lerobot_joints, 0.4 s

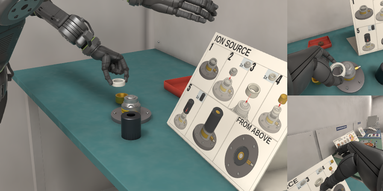R joints -6 132 31 127 62 -71 148, 515 -285 387, 80 16 -58, 36 -90 24, 81, tips 13 -10 103, 18 89 104, 3 90 105, -11 90 102, -24 88 86. L joints 107 57 -112 133 49 -51 111, 474 101 111, 6 -51 -86, -99 -13 1, 23, tips 11 -15 104, 12 -63 105, 5 -38 53, -9 -35 47, -18 -35 43. Torso joints 662. Base. Camera 46 -1139 575, 35 86 -37, 92 -38 0
{"right_j1.pos": -6.0, "right_j2.pos": 131.6, "right_j3.pos": 31.3, "right_j4.pos": 126.6, "right_j5.pos": 62.5, "right_j6.pos": -71.0, "right_j7.pos": 148.4, "right_grip.pos": 100, "right_thumb_x.pos": 12.5, "right_thumb_y.pos": -10.4, "right_thumb_z.pos": 103.3, "right_index_x.pos": 17.8, "right_index_y.pos": 89.0, "right_index_z.pos": 104.3, "right_middle_x.pos": 3.3, "right_middle_y.pos": 89.6, "right_middle_z.pos": 105.3, "right_ring_x.pos": -10.6, "right_ring_y.pos": 89.9, "right_ring_z.pos": 102.2, "right_little_x.pos": -23.6, "right_little_y.pos": 87.9, "right_little_z.pos": 85.8, "left_j1.pos": 106.9, "left_j2.pos": 57.2, "left_j3.pos": -112.0, "left_j4.pos": 132.5, "left_j5.pos": 49.1, "left_j6.pos": -51.0, "left_j7.pos": 110.9, "left_grip.pos": 29, "left_thumb_x.pos": 11.3, "left_thumb_y.pos": -14.8, "left_thumb_z.pos": 104.2, "left_index_x.pos": 11.9, "left_index_y.pos": -63.2, "left_index_z.pos": 105.2, "left_middle_x.pos": 5.3, "left_middle_y.pos": -37.7, "left_middle_z.pos": 53.0, "left_ring_x.pos": -8.7, "left_ring_y.pos": -35.2, "left_ring_z.pos": 47.4, "left_little_x.pos": -18.1, "left_little_y.pos": -34.7, "left_little_z.pos": 43.3, "t1.pos": 662.4, "forward.pos": 0.0, "left.pos": 0.0, "turn_left.pos": 0.0}

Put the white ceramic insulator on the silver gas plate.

{"right_j1.pos": -5.9, "right_j2.pos": 131.5, "right_j3.pos": 31.3, "right_j4.pos": 126.6, "right_j5.pos": 62.5, "right_j6.pos": -70.9, "right_j7.pos": 148.3, "right_grip.pos": 100, "right_thumb_x.pos": 12.5, "right_thumb_y.pos": -10.3, "right_thumb_z.pos": 103.3, "right_index_x.pos": 17.8, "right_index_y.pos": 89.0, "right_index_z.pos": 104.3, "right_middle_x.pos": 3.3, "right_middle_y.pos": 89.6, "right_middle_z.pos": 105.3, "right_ring_x.pos": -10.6, "right_ring_y.pos": 89.9, "right_ring_z.pos": 102.2, "right_little_x.pos": -23.6, "right_little_y.pos": 87.8, "right_little_z.pos": 85.8, "left_j1.pos": 102.0, "left_j2.pos": 48.1, "left_j3.pos": -109.8, "left_j4.pos": 125.8, "left_j5.pos": 45.1, "left_j6.pos": -51.9, "left_j7.pos": 115.9, "left_grip.pos": 10, "left_thumb_x.pos": 12.6, "left_thumb_y.pos": -30.7, "left_thumb_z.pos": 101.3, "left_index_x.pos": 13.8, "left_index_y.pos": -48.3, "left_index_z.pos": 102.3, "left_middle_x.pos": 5.3, "left_middle_y.pos": -37.7, "left_middle_z.pos": 52.9, "left_ring_x.pos": -8.9, "left_ring_y.pos": -35.4, "left_ring_z.pos": 47.1, "left_little_x.pos": -17.8, "left_little_y.pos": -34.7, "left_little_z.pos": 43.3, "t1.pos": 662.4, "forward.pos": 0.0, "left.pos": -0.1, "turn_left.pos": 0.0}
